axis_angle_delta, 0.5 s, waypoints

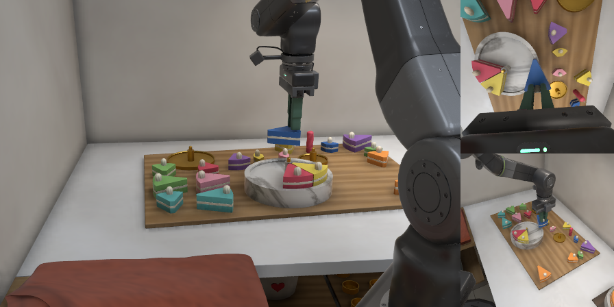R 501 -377 131, 1 0 -100, 72 -70 0, 13. Base. Camera -46 599 462, 56 -76 -34, -80 -59 0

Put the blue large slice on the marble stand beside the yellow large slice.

position: -8.5 3.0 0.9; rotation: -0.20 0.66 -0.73 0.7; gripper: 0.0
base: 0.0 0.0 0.0
